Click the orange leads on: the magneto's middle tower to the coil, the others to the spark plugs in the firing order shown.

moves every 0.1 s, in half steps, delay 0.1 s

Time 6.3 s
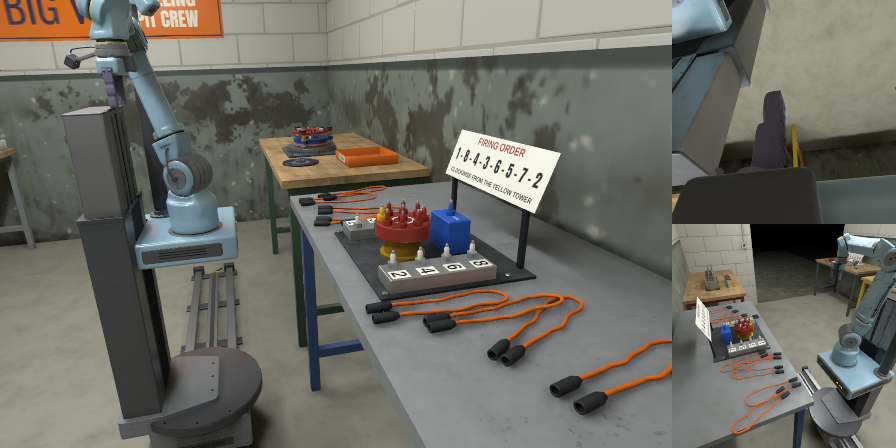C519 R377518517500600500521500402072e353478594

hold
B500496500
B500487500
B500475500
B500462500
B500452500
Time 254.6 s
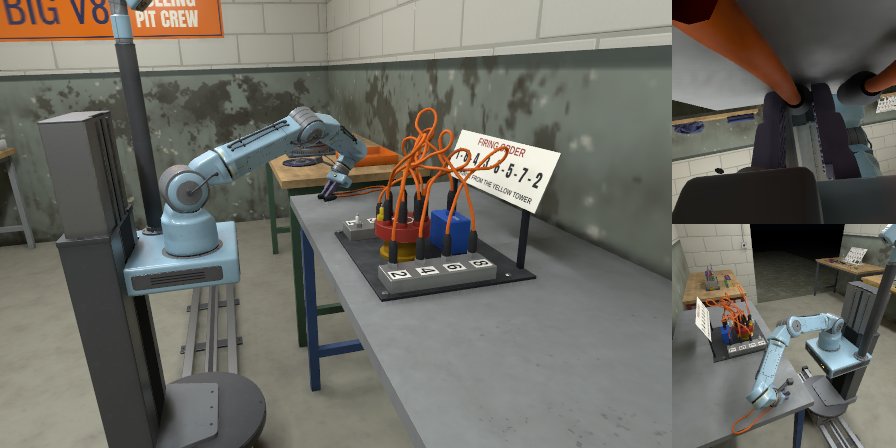C519 R484613649441572463554500416018e474544604

hold
hold
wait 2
R500500498
hold
hold
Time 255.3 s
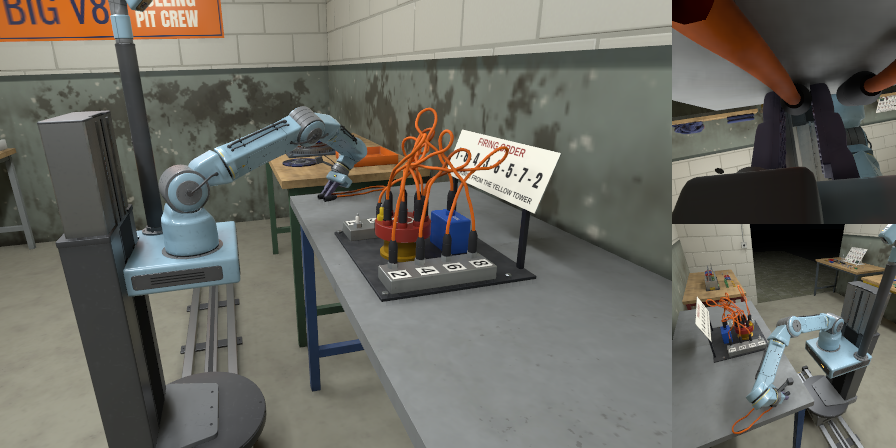C519 R484613649441572463554500416018e474544604

R502496500500500498500
R502472500504502489500
R503448495510504478500
R510440466515506467500
R515446433516508461500e483386401
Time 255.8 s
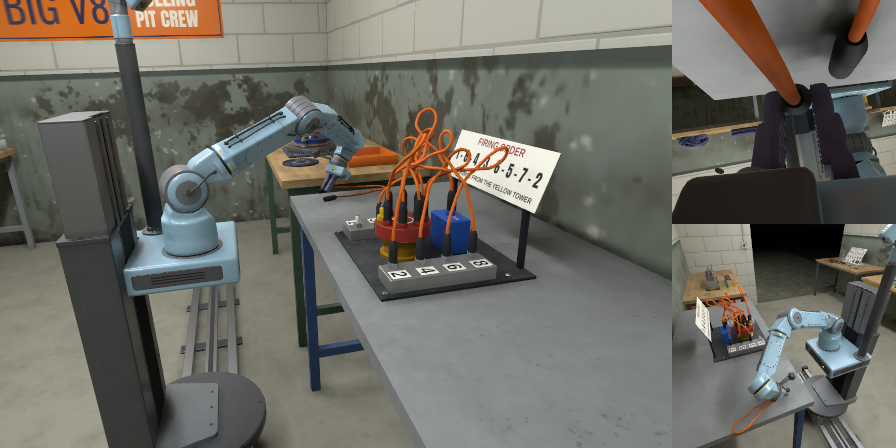C519 R485604646453582469551497414018e471530597

R518458406516508461500
R519474395514506465500
R520482391515506467500
R521482387514506465500
R521482389514506465500e442426409
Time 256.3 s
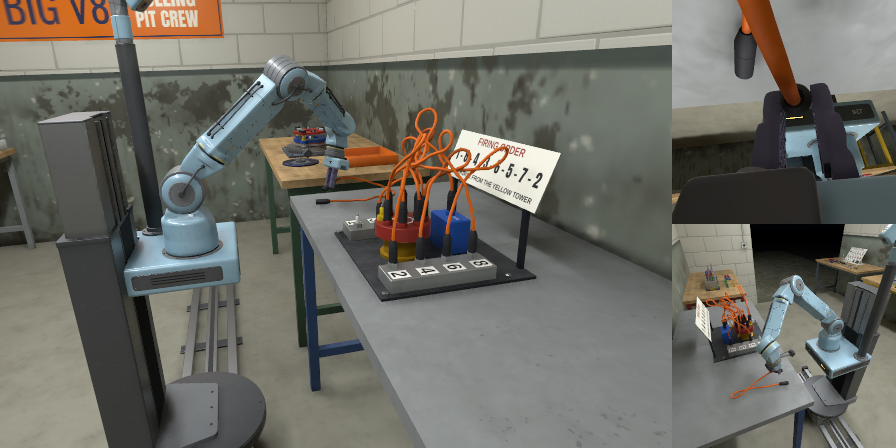C519 R491596617482597485543494410018e461503567

R520482391514506465500e434434414
R518482393516506461500
R517480396517506458500
R516476394517508458500
R516476392517508458500
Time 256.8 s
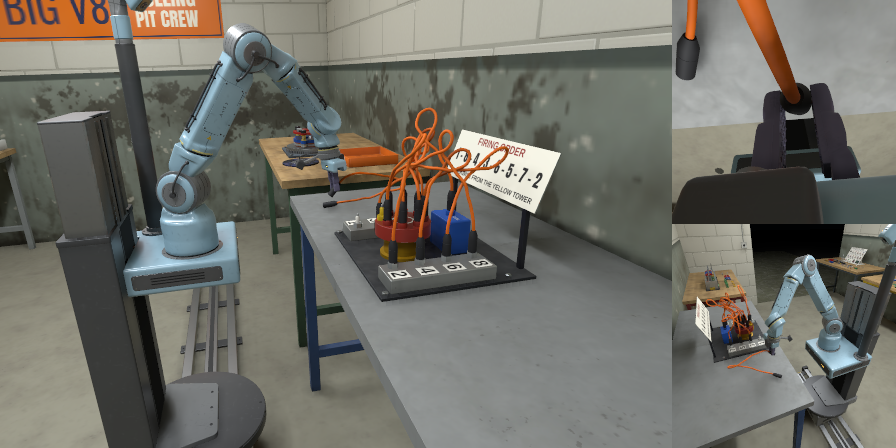C519 R496591588518598500534493406018e439486548

R514476390516508461500
R516476390516506461500
R516476390516506461500
R514474390516506463500
R514474392516506463500
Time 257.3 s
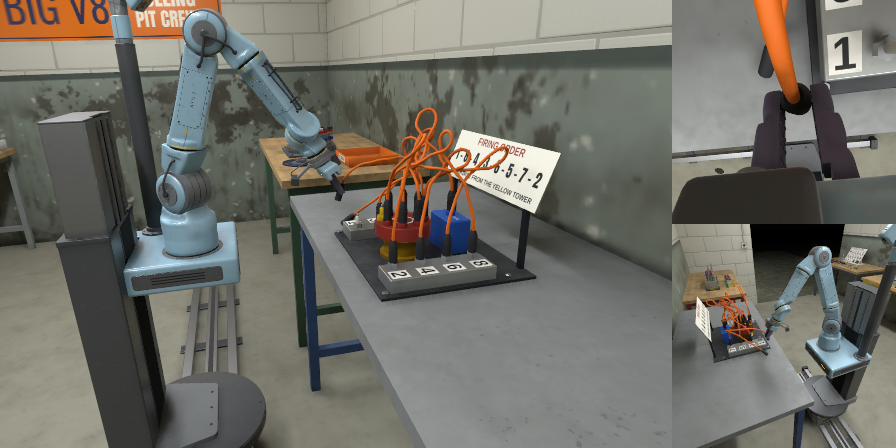C519 R500584557553584511526497403018e420479541

R517478398514506465500e482498477
R523500433510506474500e515506481
R527520471506502485500e541514481
R518520489
R506506497
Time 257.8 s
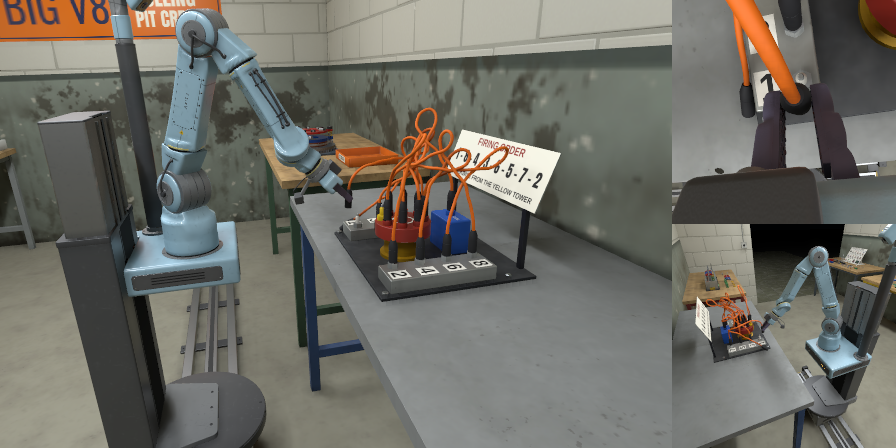C519 R505585541569571516522500402018e423481535

hold
hold
R509500503502502498500
R517502503501502496500
R521504503501500496500
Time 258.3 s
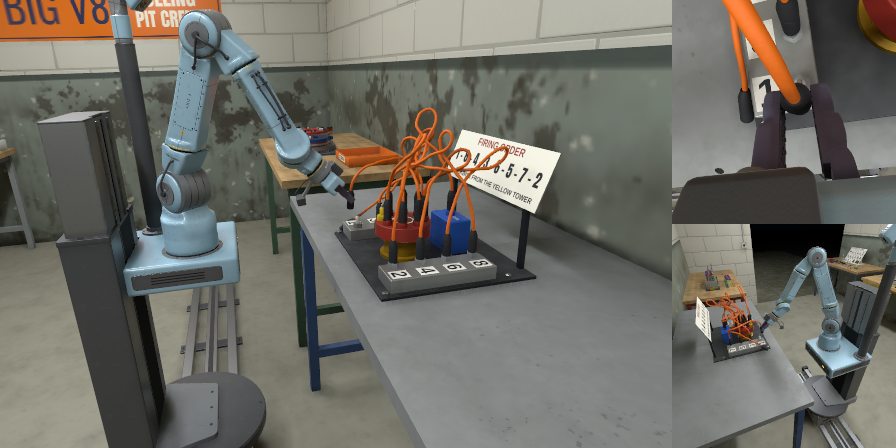C519 R508585541570569515521500402018e425482535

R519504503501500496500
R514506502
R511512502502500498500
R504514501
R500516500
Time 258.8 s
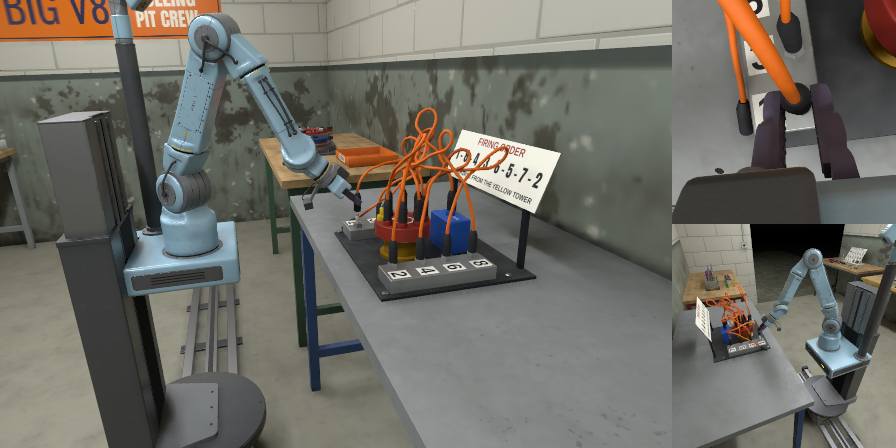C519 R510588541572568516521501402018e430484534

R498516500
R500516502
R500516500
R500518500
R500522500
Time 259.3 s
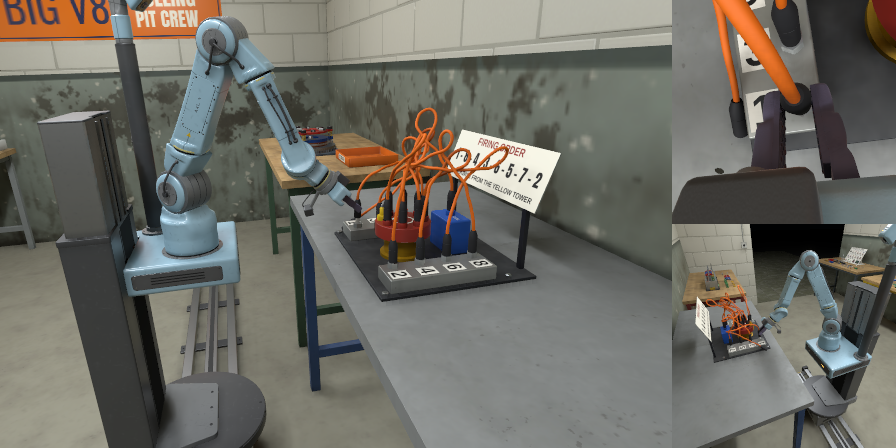C519 R510593542572568516521500402018e434486533

R500526500
R500532500
R500536502
R500538502
R500536502
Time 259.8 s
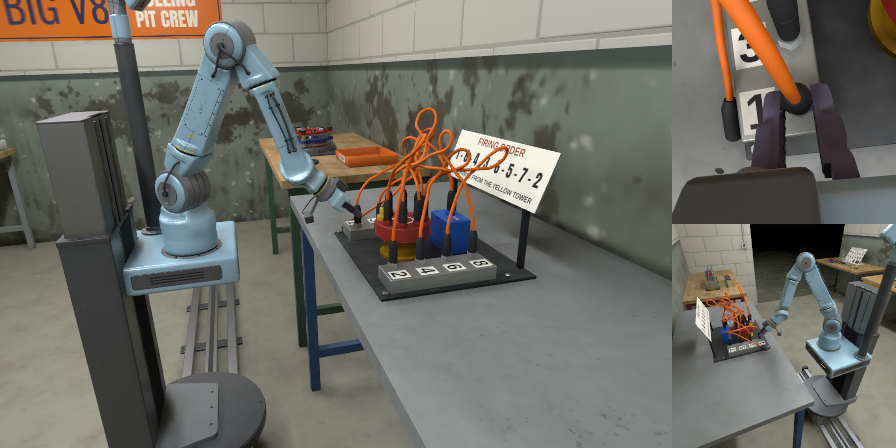C519 R510595541575565516522499402018e438488532

R500520502
R500506502
R500500502
R500496502
hold
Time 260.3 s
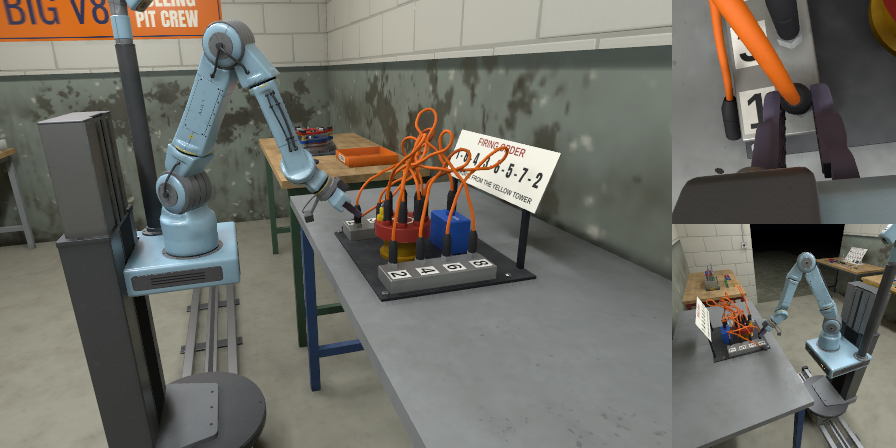C519 R510595541572567516521500402018e437487533

hold
R500500500500500500500
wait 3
R500500500500500500510
R500498500500500500507
R502498502
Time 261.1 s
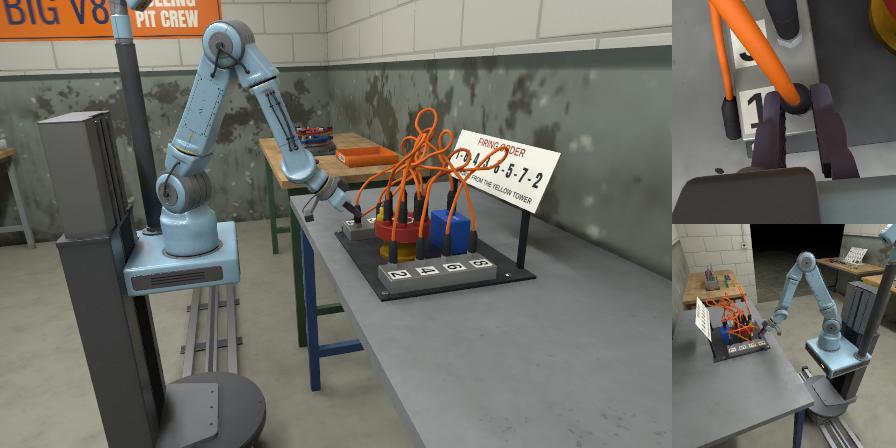C519 R510595542572567516521500402023e437487533

R502498500
R500500500
R498500502
R490494504498502502500
R475478498499506506500
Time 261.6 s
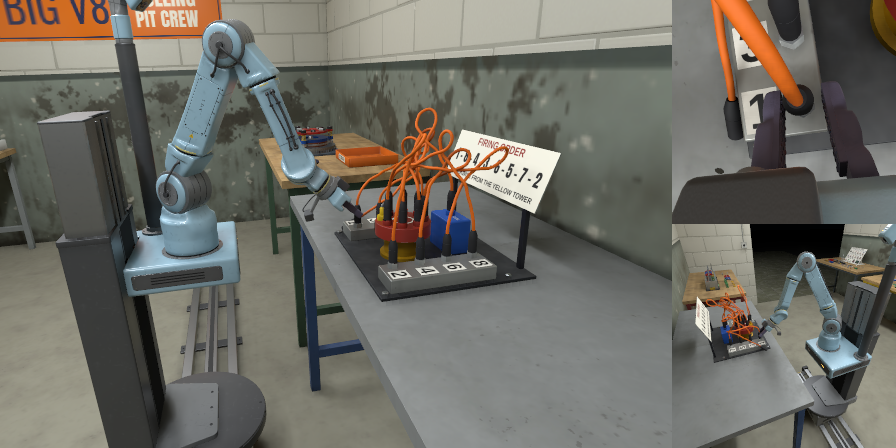C519 R510594542572568515520500402025e436486534

R459466497498512513500
R451464508498520525500
R452472527500526536500
R462482537503528542500
R473492545504530544503
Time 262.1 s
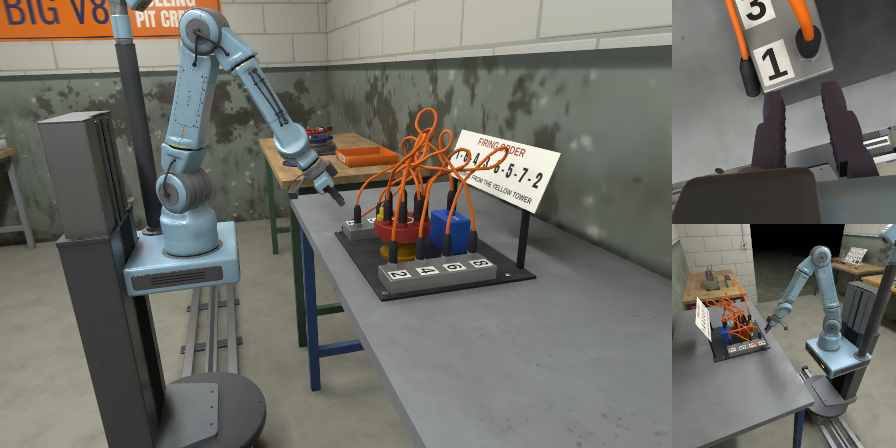C519 R498586546554584503501503400025e420479544

R480498548502532544500e506502534
R484500549497534541500
R493504544488536539500
R504506544481536534500
R513510538477536530500
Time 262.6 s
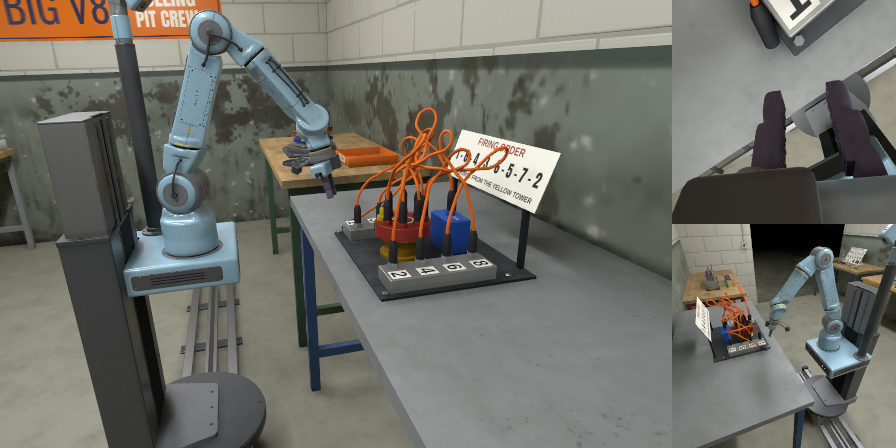C519 R495587560515597482466488407028e427481554

R520514535475536529500
R527520530475536529500
R533522525476536528500
R540526520479536530500
R547530516481538532500
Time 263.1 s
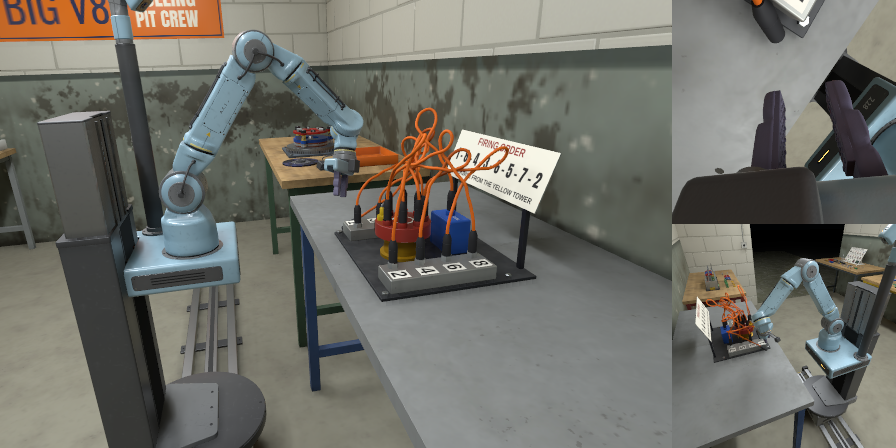C519 R504593567478590462445456429028e451494565

R551534514483536533500
R546530510487532531500
R536524508490526522500
R523518506493518515500
R511508502
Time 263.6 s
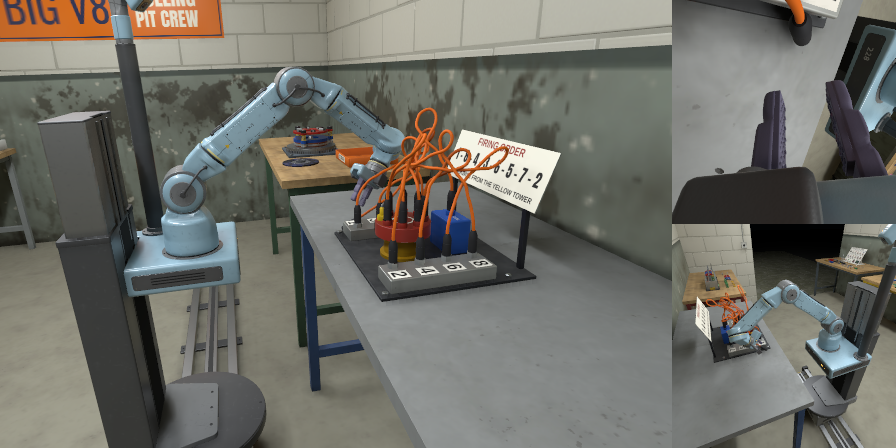C519 R514599570450578462442437449028e471516572

R502502500500502502500
hold
hold
R490514492489500498500
R481528481479500496500
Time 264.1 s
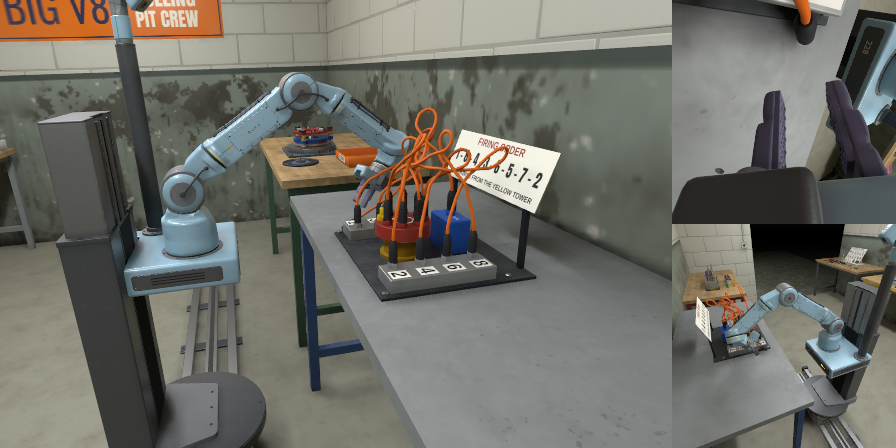C519 R513601568450576458441435452028e472517572

R474536478472498493500
R471538475470498491500
R477534473477498494500
R487526472485500496500e506510501
R495520472494500499500e508508490
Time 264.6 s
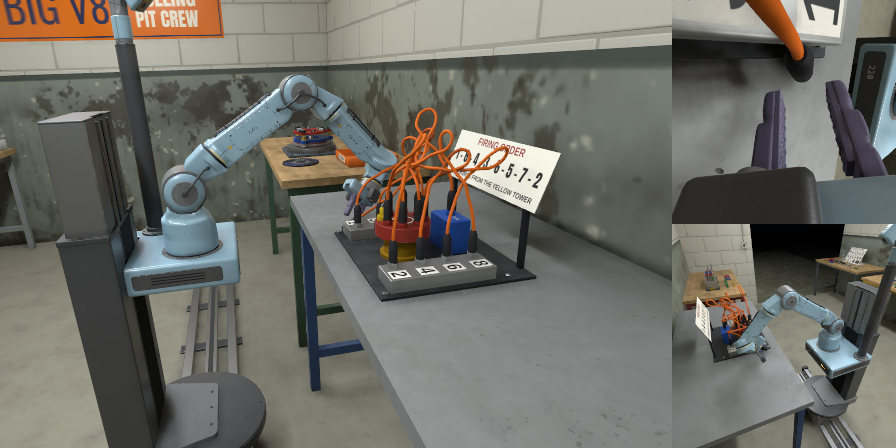C519 R507610561455569443437430466028e472518577

R499514472e508504488
R499506482e503500491
R497498492e499496496
Re498496498
R498498498
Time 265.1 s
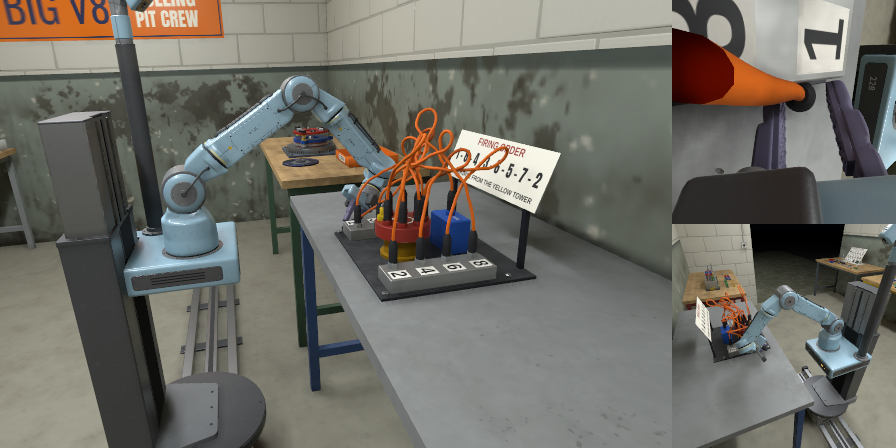C519 R507611558455568443438430465028e473518575

hold
R500500500498500500472
hold
R500500500500500500500
hold
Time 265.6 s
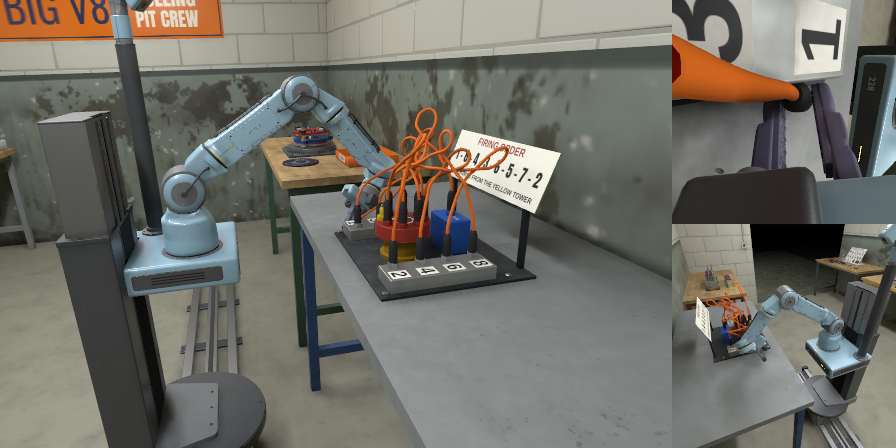C519 R506611558455568442438430466018e472518576

hold
hold
hold
hold
R502474500503492491500
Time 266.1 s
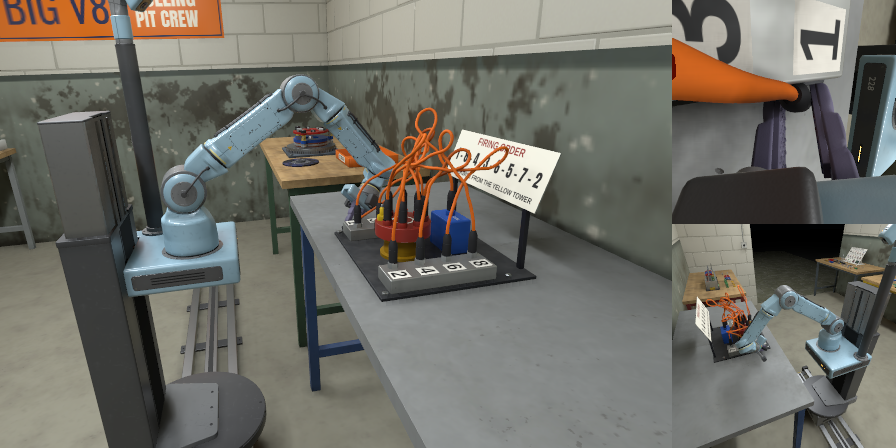C519 R506611558455568442438430466017e472518576

R501444496505484481500
R485422484507478470500
R471416473508472466500
R455418461508470464500
R447424454506472464500
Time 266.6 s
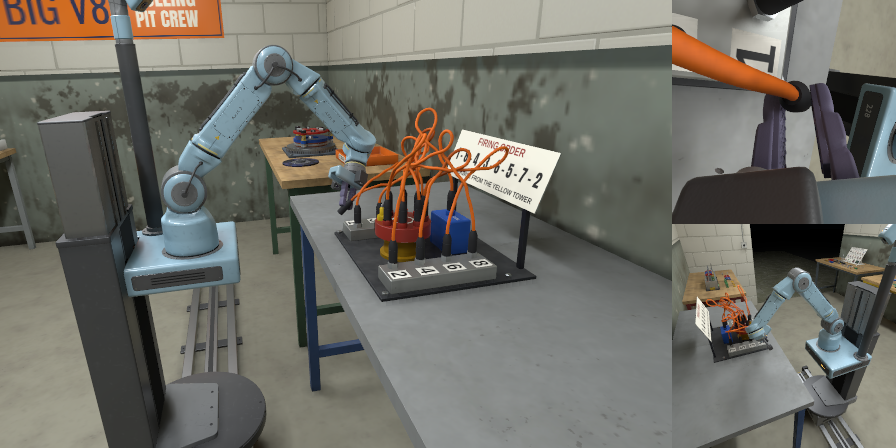C519 R499589551493581441431453445017e449494569

R460438456508470464500
R481452463509466460500
R511464459509466458500
R539474453509468460500
R559470439508472466500
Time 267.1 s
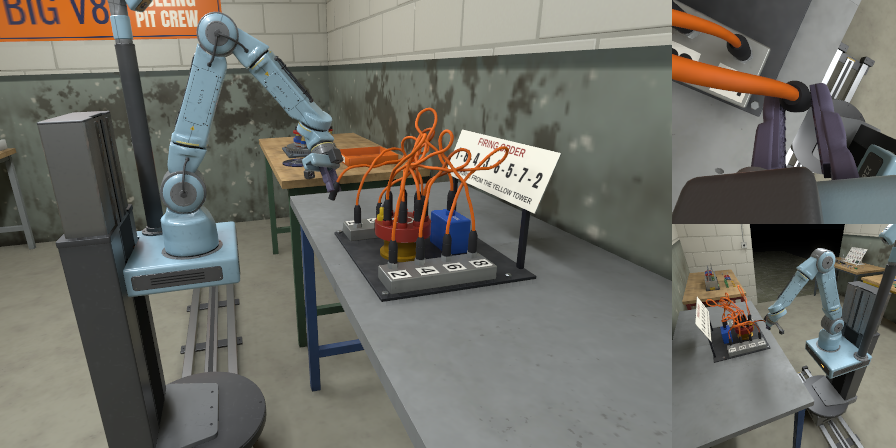C519 R501578538539579453440484422017e423480559

R564456426507474470500
R567450419505478471500
R567452419505480473500
R558478435503484481500e524508472
R544510458500492490500e540514471
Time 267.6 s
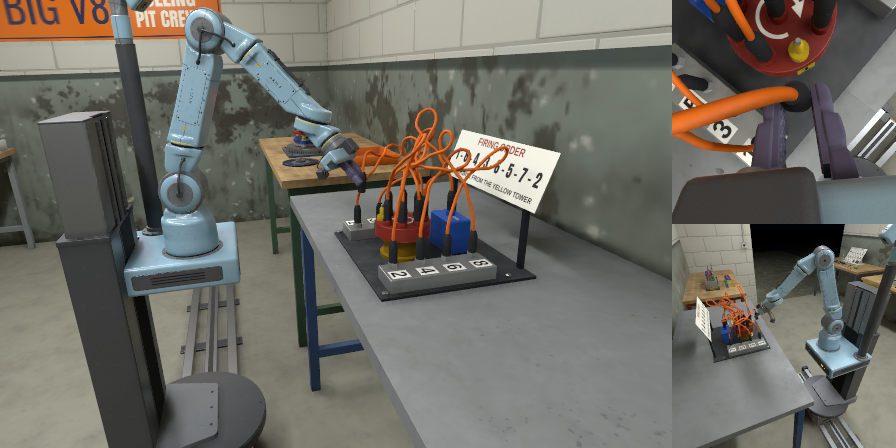C519 R516569520562570466453499412017e423480551

R531518478
R513508494502500498500
hold
hold
hold
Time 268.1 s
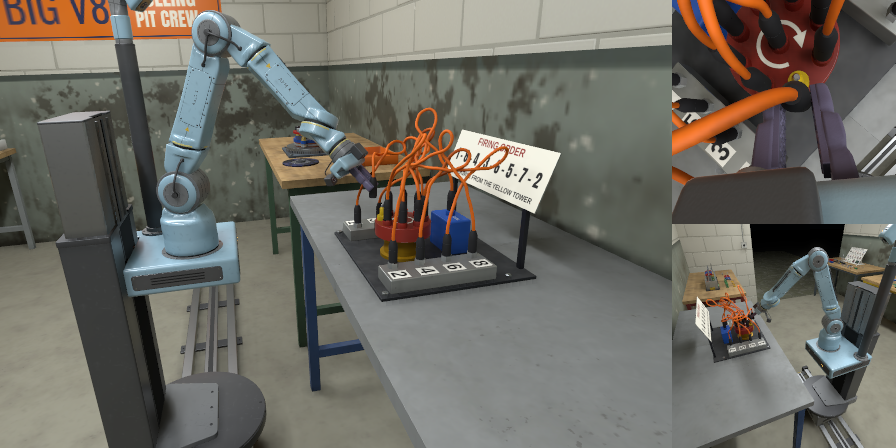C519 R520571517564569467454500411017e427481549

hold
R508500497
R517502493
R521504490
R521504490
R515508491
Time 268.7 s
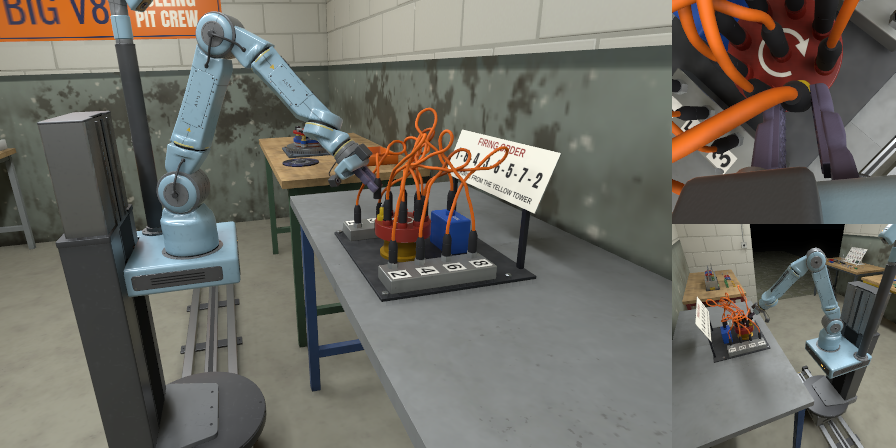C519 R523572515564569467454500411017e431483548

R510514496
R504514497
R502516500
R500516500
R500516500
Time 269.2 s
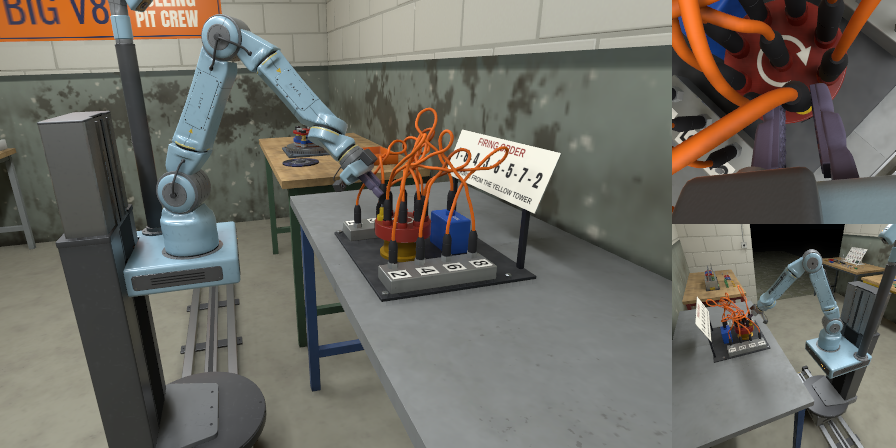C519 R525576515564569467454500411017e434484545

R498518500498500500500
R500520500
R500522500
R500526500
R500534500
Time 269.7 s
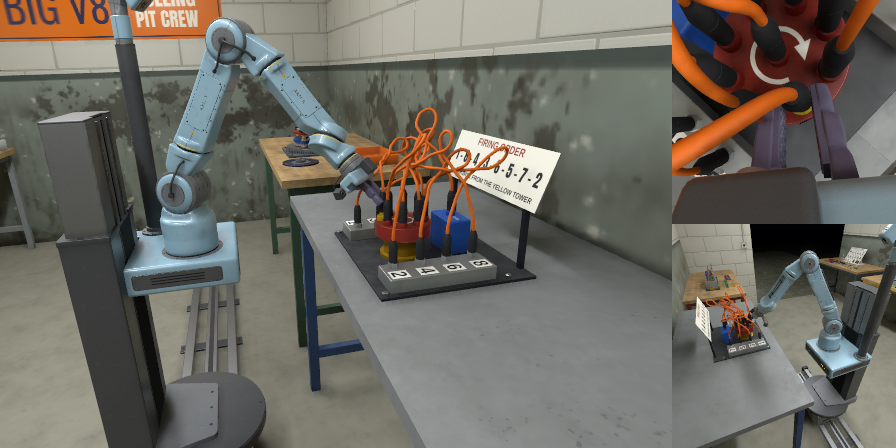C519 R525581514564569466453499411017e437486541

R500540502
R502544502
R502540502
R502522502
R502506502
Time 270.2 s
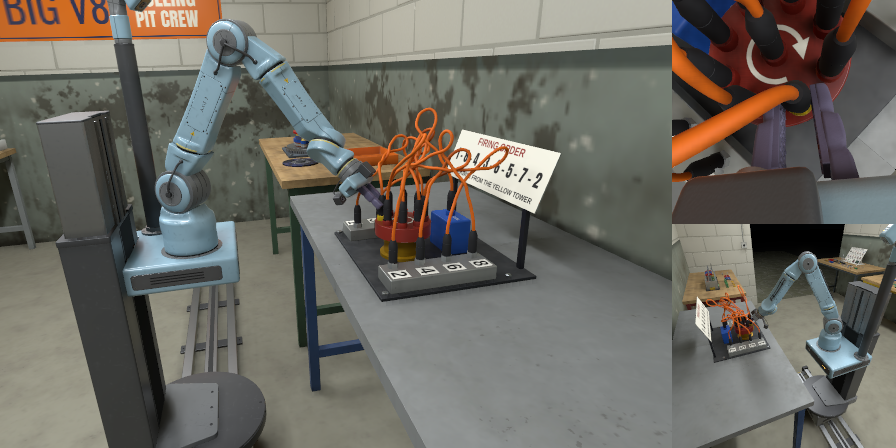C519 R525582514566566464453499412017e438486540

R502498502
R502496502
R502494502
hold
hold
